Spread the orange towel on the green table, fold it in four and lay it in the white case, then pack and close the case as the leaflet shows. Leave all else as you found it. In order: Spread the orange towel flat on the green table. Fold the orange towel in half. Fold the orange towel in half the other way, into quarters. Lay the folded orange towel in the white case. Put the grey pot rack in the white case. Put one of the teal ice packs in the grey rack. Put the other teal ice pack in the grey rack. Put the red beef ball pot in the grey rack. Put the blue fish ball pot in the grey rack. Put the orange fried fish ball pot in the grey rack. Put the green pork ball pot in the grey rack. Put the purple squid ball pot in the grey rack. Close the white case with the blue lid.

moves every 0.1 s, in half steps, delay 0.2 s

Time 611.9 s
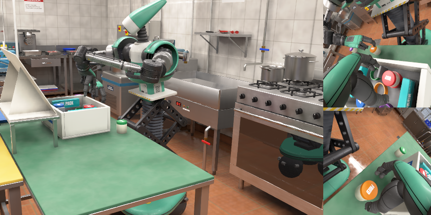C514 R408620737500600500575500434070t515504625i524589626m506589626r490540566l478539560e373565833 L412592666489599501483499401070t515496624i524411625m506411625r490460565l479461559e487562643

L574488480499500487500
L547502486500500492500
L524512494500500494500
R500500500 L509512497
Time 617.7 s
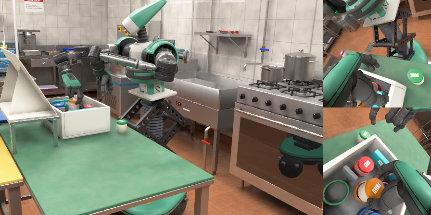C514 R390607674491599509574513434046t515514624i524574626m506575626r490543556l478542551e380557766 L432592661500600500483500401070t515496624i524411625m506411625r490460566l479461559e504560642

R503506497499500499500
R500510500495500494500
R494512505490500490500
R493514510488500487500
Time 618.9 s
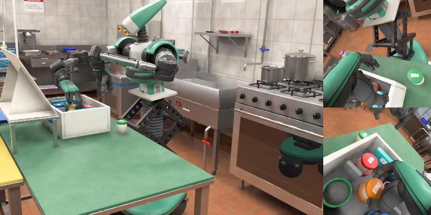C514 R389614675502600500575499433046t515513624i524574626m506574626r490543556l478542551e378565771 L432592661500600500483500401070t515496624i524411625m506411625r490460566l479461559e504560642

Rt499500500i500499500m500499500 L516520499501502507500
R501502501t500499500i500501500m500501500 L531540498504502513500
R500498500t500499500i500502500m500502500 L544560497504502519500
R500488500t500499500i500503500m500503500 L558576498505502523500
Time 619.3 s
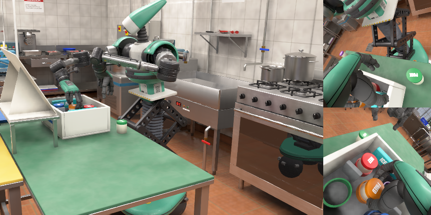C514 R389614675502600500575499433048t515512624i524574626m506575626r490543556l478542551e378565771 L434595661496600500482500402070t515496624i524411625m506411625r490460566l479461559e507560642

R500474503t500498500i500503500m500503500 L564582498505504526500
R495450513t500493500i500510500m500510500r500498504l500499503e490472512 L559578499505504526500
R488434525t500491500i500512500m500512500e484464523 L552566501505502523500
R475436553t500495500r500498507l501498506e474470549 L537546501504500516500
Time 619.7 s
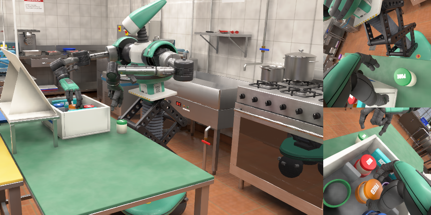C514 R389610675502600500575499433053t515510624i524578626m506578626r490543556l478542551e378564772 L445611660480598503481499402070t515496624i524411625m506411625r490460566l479461559e525560646

R465450577t500499500e468482574 L523530501503500509500
R455466593500500500500r500500504l500500503e467490588 L508514500
R454478600r500500502l500500502e473496591 L503504500
R454482600r500500502l500500502e480496593
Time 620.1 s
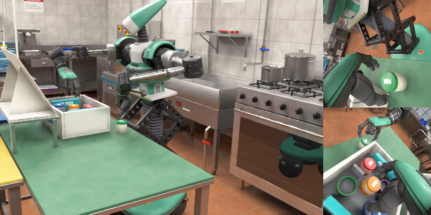C514 R383598687501600499574499433070t515504624i524589626m506589626r490541563l479539557e372558782 L451620660470595506480500402070t515496624i524411625m506411625r490460566l479461559e536556650

R455484602e487496589
R455484602e493498586
R454482600501498501500r500500501e500496585
R454484600e504496581
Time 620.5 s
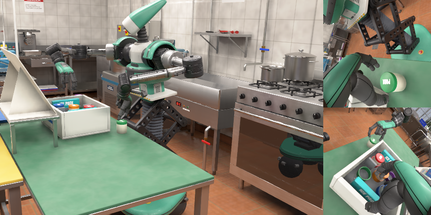C514 R373594709501600499574499433070t515504624i524589626m506589626r490541565l478540559e368557801 L451620660470595506480500402070t515496624i524411625m506411625r490460566l479461559e536556650

R455484599e508496577
R458486590e510498567
R465490577e512498557
R477502551
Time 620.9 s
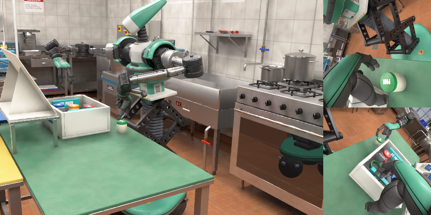C514 R364591729500600499575499434070t515504624i524589626m506589626r490541566l478540559e369557819 L451620660470595506480500402070t515496624i524411625m506411625r490460566l479461559e536556650

R488512525
R497512508
R499504501
hold
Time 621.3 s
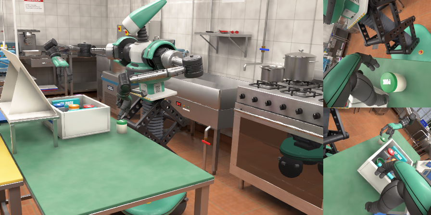C514 R359592739500600500575499434070t515504624i524589626m506589626r490541566l478540559e370557827 L451620660470595506480500402070t515496624i524411625m506411625r490460566l479461559e536556650

hold
L500510497t500497500i500503500m500503500
L497522494t500495500i500505500m500505500
L499530496t500495500i500505500m500505500
L500532497t500495500i500505500m500505500
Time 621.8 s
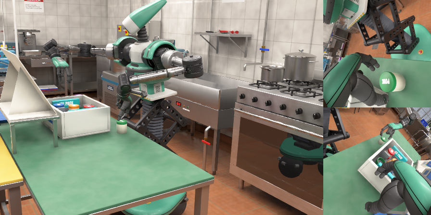C514 R359592739500600500575500434070t515504624i524589626m506589626r490541566l478540559e371557828 L451621660470595506480500402067t515494624i524413625m506412625r490460566l479461559e536556650

L501526499t500496500i500505500m500505500
L500518500t500496500i500505500m500505500
L500510500t500496500i500505500m500505500
Lt500496500i500505500m500505500
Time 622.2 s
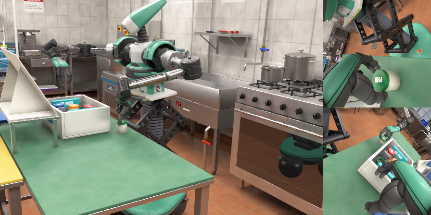C514 R359592739500600500575500434070t515504624i524589626m506589626r490541566l478540559e370557828 L451627659470595506480500402055t515489624i524419625m506419625r490460566l479461559e534558649

L500500500t500496500i500505500m500505500
Lt500501500i500499500m500505500
Lt501496500i500502500m500501500
Lt501488499i499505500m500503499r500500498l500500498
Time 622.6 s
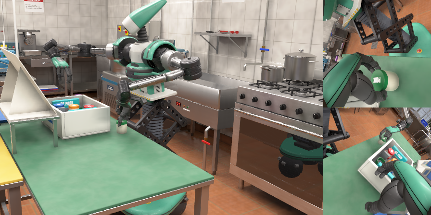C514 R359592739500600500575500434070t515504624i524589626m506589626r490541566l478540559e370557828 L451628659470595506480500402048t515487624i524423626m506424626r490460566l479461559e534558649

Lt501481497i499509499m500506498r500500497
Lt501482497m500508497l501500497
Lt501481497i499511498m500510497r500500497
Lr500500497l501499498
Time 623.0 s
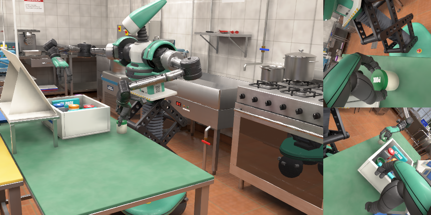C514 R359592739500600500575500434070t515504624i524589626m506589626r490541566l478540559e370557828 L451628659470595506480500402046t515485624i524423626m506424625r490460563l479461557e534558649

Ll500500498
Lr500500497l500500498
hold
L500498500m500509498r500499497l500499498
L500488500
L500472500
L501446501r500499498l500499498
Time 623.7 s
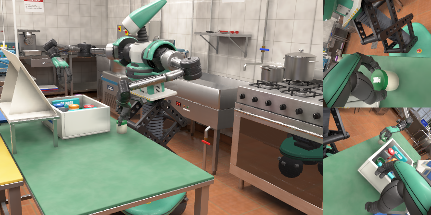C514 R359592739500600500575500434070t515504624i524589626m506589626r490541566l478540559e370557828 L451628659470595506480500402046t515485624i524424626m506425625r490460559l479460553e534558649

L501424501
L500404500
L496392501r499498499
L484390509
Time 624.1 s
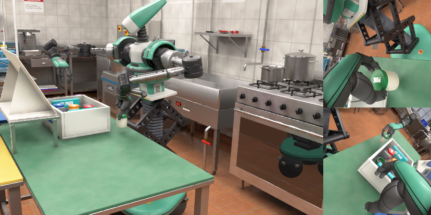C514 R359592739500600500575500434070t515504624i524589626m506589626r490541566l478540559e370557828 L451618659470595506480499402046t515485624i524424626m506425625r490458556l478459551e536556650

L470396517499496501500
L449412531497492500500
L430428543496490501500
L417444552496490501500e423510470
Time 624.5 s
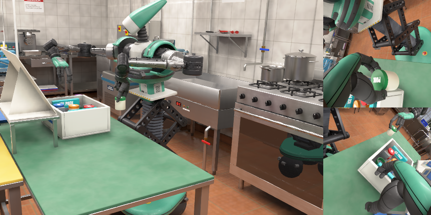C514 R359592739500600500575500434070t515504624i524589626m506589626r490541566l478540559e370557828 L448596661469595505481499402046t515485624i524424626m506425625r490457556l478458551e535555650

L413456556494488503500
L409468557493486501500
L406482560493486501500
L406500560494486503500
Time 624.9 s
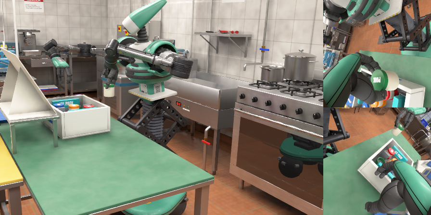C514 R359592739500600500575500434070t515504624i524589626m506589626r490541566l478540559e370557827 L432583671469595499489495401046t515485624i524424626m506425625r490457556l478458551e520557644

L407516562494486503500
L409528560494486503500e409506505
L412538558493488501500e413506509
L423552549494490503500e426512514
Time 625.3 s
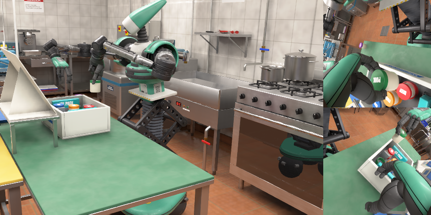C514 R359592739500600500575500434070t515504624i524589626m506589626r490541566l478540559e370557828 L412582684470595491499491400046t515485624i524424626m506425625r490457556l478458551e499559642

L435562541494490503500e443520515
L457568527e464522511
L477572516499496501500
L491558505
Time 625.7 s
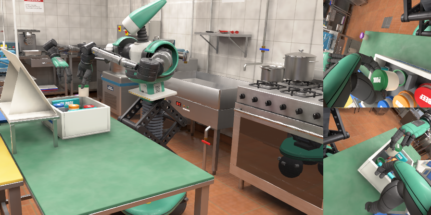C514 R359592739500600500575500434070t515504624i524589626m506589626r490541566l478540559e371557828 L396592694471594485507486401046t515485624i524424626m506425625r490457556l478458551e482561645

L497536503
L500518500
hold
hold
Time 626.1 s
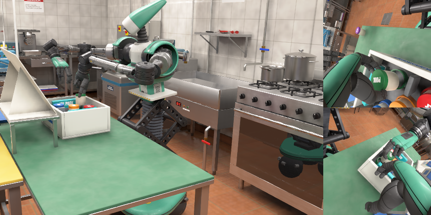C514 R359592738500600500575500434070t515504624i524589626m506589626r490541566l478540559e370557828 L392603696471594484509486401046t515485624i524424626m506425625r490457556l478458551e480565646

hold
L504508499
L507514499
L506514500
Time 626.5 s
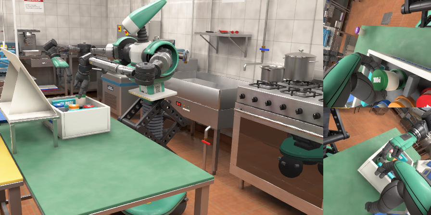C514 R359592739500600500575500434070t515504624i524589626m506589626r490541566l478540559e370557828 L392604696470594484509486401046t515485624i524424626m506425625r490457556l478458551e480566646

L501510501
L500508503501500501500
L501508504503500500500
L501510499508500500500
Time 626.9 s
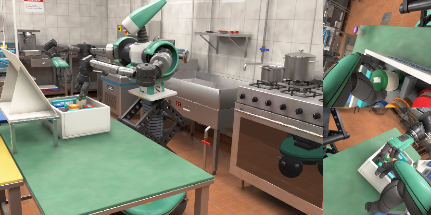C514 R359592739500600500575500434070t515504624i524589626m506589626r490541566l478540559e370557828 L393607696470594484509486401046t515485624i524424626m506425625r490457556l478458551e481567646

L500512494514500501500
L500514489517502501500
L500516489515502502500
L502520493510500502500
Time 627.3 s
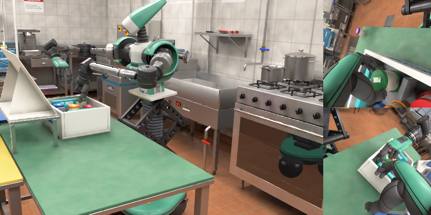C514 R359592739500600500575500434070t515504624i524589626m506589626r490541566l478540559e370557828 L393610696470595491509493401046t515485624i524424626m506425625r490457556l478458551e483569645

L503518497506500500500
L501510499
hold
hold
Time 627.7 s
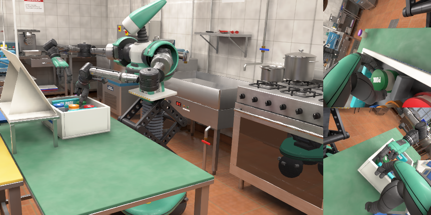C514 R359592739500600500575500434070t515504624i524589626m506589626r490541566l478540559e370557828 L393614695469595498508500400046t514485624i524424626m506425625r490457556l478458551e485572646

R501504510 Lt501486498i499507499m500507499
R502510523500498500500 Lt500495500i500503500m500502500
R502520547500494500500 L500498500t500501500i500499500m500499500
R505528567500492500500 L500494500t500501500i500499500
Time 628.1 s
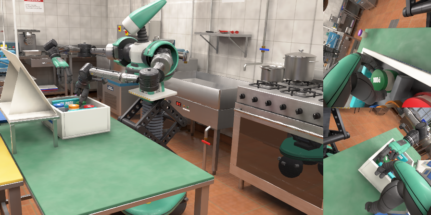C514 R359593740500600500575500434070t515504624i524589626m506589626r490541566l478540559e371557828 L393614695469595498508500400046t514485624i524424626m506424626r490457556l478458551e485572646

R507536587500490500500 L500488500t500502500i500498500m500499500
R506540598500488500500 L503476500t500502500i500498500m500498500
R506542604500488500500 L508456500t500505500i500494500m500494500r500501501l500501501e503478494
R505544602501488499500 L518440499500500497500t501510500i500490500m500489500r500501502e507470493
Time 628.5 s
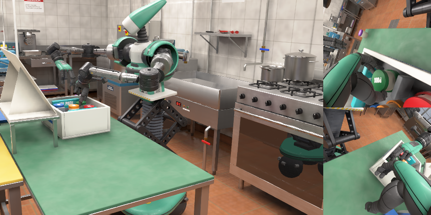C514 R360599755500600499579500439070t515504624i524589626m506589626r490541566l478540559e375559839 L393612695469595498508500400050t514487625i524421626m506423626r490457556l478458551e485572646

R506544601501488499500 L543436499500500492500t501508500m500490500r500502506l501502505
R506542601501488499500 L567442498501500486500t501504500r500501504l501501504
R506542601500488500500 L586456496501500483500r500503504l501502504
R506542598500488500500 L594468495502500482500r500501505l500500504
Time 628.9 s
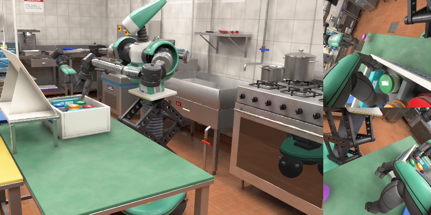C514 R361609777500600500584500446070t515504624i524589626m506589626r490541566l478540559e384559853 L399600694473596497508500400069t515496625i524412626m506412626r490459559l478460554e487567644

R505538591500490500500 L596476495502500482500
R504532578501492499500 L599480495502500482500
R502522555501494499500 L599480495504500480500r500500502l501500501
R502514534501496501500 L598480497504502480500r500500501
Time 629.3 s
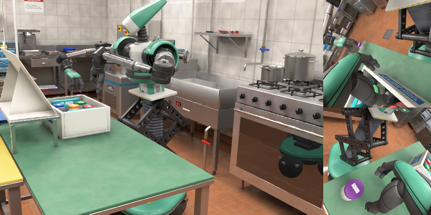C514 R362617797500600499588499453070t515504624i524589626m506589626r490541566l478540559e394556864 L419594694484599498508499400070t515496625i524411626m506411626r490460565l478461558e500563642

R501508516501498501500 L586482496502502482500
L571488497502500485500
L545502499500500489500
L521512499
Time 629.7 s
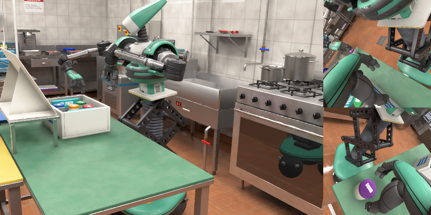C514 R363620803500600500589500455070t515504624i524589626m506589626r490541566l478540559e397555866 L439590693496600500508500400070t515496625i524411626m506411626r490460566l479461559e514560643

L507512499
hold
R500498500
hold
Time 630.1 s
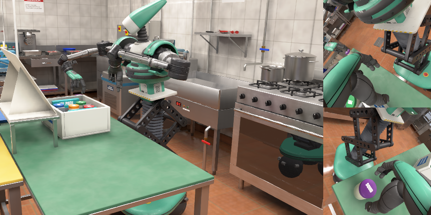C514 R363620803500600500589500455070t515504624i524589626m506589626r490541566l478540559e397555866 L444592693500600500508500400070t515496625i524411626m506411626r490460566l479461559e520559644

R501500501t500503500i500498500m500497500
R504506502t500505500i500496500m500495500
R507514505t500505500i500496500
R507522505t500505500i500496500m500495500
R506526503t500504500i500495500m500495500
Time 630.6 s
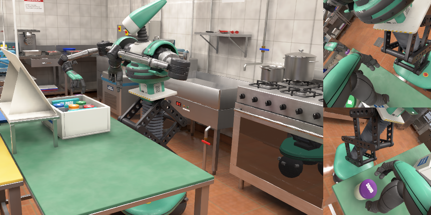C514 R363621803500600500589500455064t515507624i524586626m506586626r490541566l478540559e397555867 L444592693500600500508500400070t515496625i524411626m506411626r490460566l479461559e519559644

R503528500t500504500m500495500
R500526500t500504500i500495500m500494500
R500518500t500504500i500495500m500494500
R500512500t500504500i500495500m500494500
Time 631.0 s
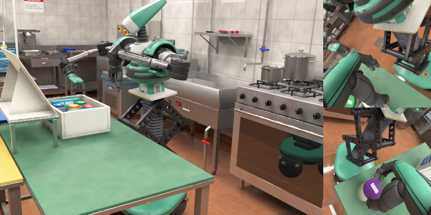C514 R364626804500600500589500455053t515512624i524581626m506580626r490541566l478540559e397555866 L444592693500600500508500400070t515496625i524411626m506411626r490460566l479461559e519559644

Rt500499500i500495500m500499500
Ri500495500
R500502500t500506500i500498500m500496499r500500499
Rt501515498i499496499m500493498r500500497l501500498
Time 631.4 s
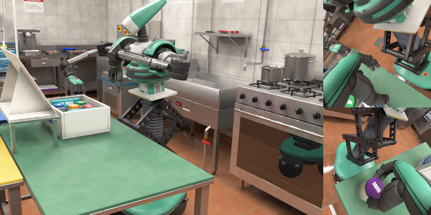C514 R364629804500600500589500455048t515513625i524576626m506577626r490541566l478540559e397556866 L444592693500600500508500400070t515496625i524411626m506411626r490460566l479461559e519559644

Rt501520497i499494498m500491497
Ri499493498r500500497l501500497
Rt501519497i499491499m500490498r500500497
Rl500500498
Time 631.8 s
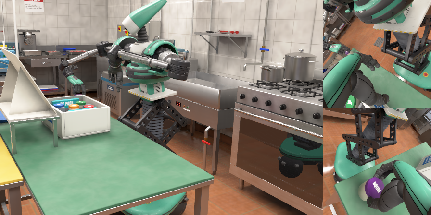C514 R364629804500600500589500455046t515515624i524576625m506575625r490541563l479540557e397556866 L443592693500600500508500400070t515496625i524411626m506411626r490460566l479461559e519559644

Rr500500497l500500498
hold
Rm500490497r500501497l500501498
R500498500
R500488500r500501498l500501498
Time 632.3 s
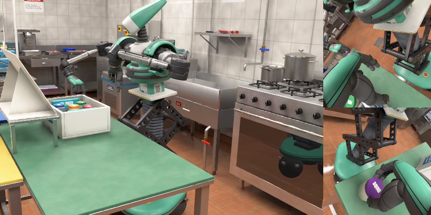C514 R364629804500600500589500455045t516515624i524575625m506575626r490540560l479540554e397556866 L444592693500600500508500400070t515496625i524411626m506411626r490460566l479461559e519559644

R501474499
R502450490500502500500r500501498l500501498
R502432476500504500500
R508428449501512501500
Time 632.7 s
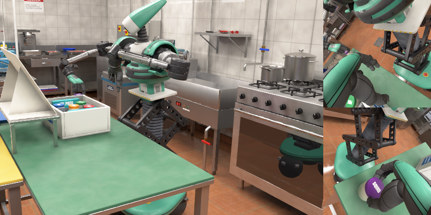C514 R364626804500600500589500455045t516515624i524575626m506575626r490541557l478541552e397556866 L443592693500600500508500400070t515496625i524411626m506411626r490460566l479461559e519559644

R511436424501518501500
R513446406501522501500
R514458397501522501500
R515464396501522501500
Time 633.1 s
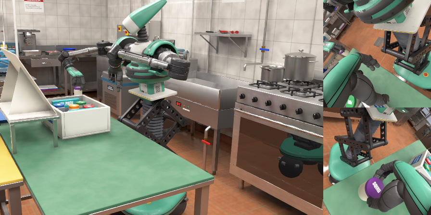C514 R365612794499600501585501448045t516515624i524575626m506575626r490542556l478542551e396555865 L444592693500600500508500400070t515496625i524411626m506411626r490460566l479461559e519559644

R515464396501524501500e458504460
R514462397500524503500 Le500494500
R514462397501524504500
R515464396501524501500
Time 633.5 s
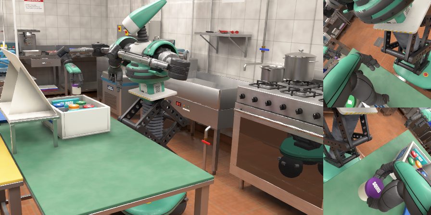C514 R368604772498600502576503435045t516515624i524575626m506575626r490542556l478542551e387557857 L443592693500600500508500400070t515496625i524411626m506411626r490460566l479461559e519559644

R514466394501524501500
R514464394500526503500
R514466394501526504500
R514472394503524503500
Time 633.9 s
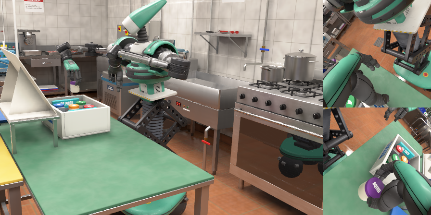C514 R371596750497600504563505423045t516515624i524575626m506575626r490542556l478542551e377557844 L444592693500600500507500400070t515496625i524411626m506411626r490460566l479461559e520558644

R514480392501524501500e471484410
R513488390501526501500
R513492390503526503500
R514498392503526503500
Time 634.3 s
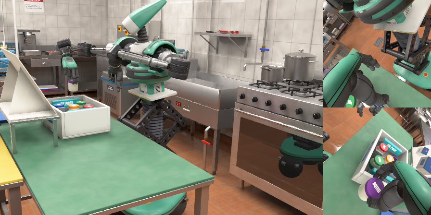C514 R374591728497600507548507413045t516515624i524575626m506575626r490542556l478542551e370556826 L443592693500600500507500400070t515496625i524411626m506411626r490460566l479461559e520558644

R514502389500526503500
R514504389501526501500e505482400
R513504390501526501500e514478397
R513504390503526503500
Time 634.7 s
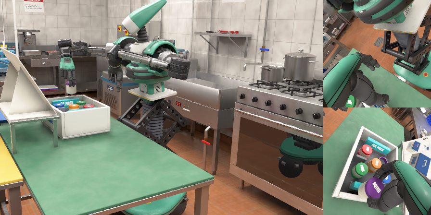C514 R377590704498600509531509405045t516515624i524575626m506575626r490542556l478542551e368553805 L443592693500600500507500400070t515496625i524411626m506411626r490460566l479461559e520558644

R513502390503524503500
R513504390503524503500 L501500501
R511506391500526503500
R511518397500524503500
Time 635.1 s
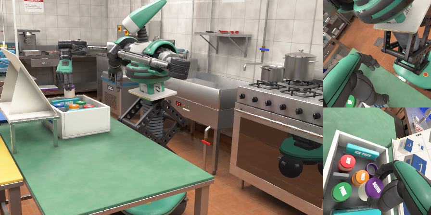C514 R381590681499599512514512402045t516515624i524575626m506575626r490542556l478542551e372549782 L443592693500600500507500400070t515496625i524411626m506411626r490460566l479461559e520558644

R509530410501522501500e563502412
R505550438501516501500e548512440
R500560465500510503500t500519497r499501500
R498554486
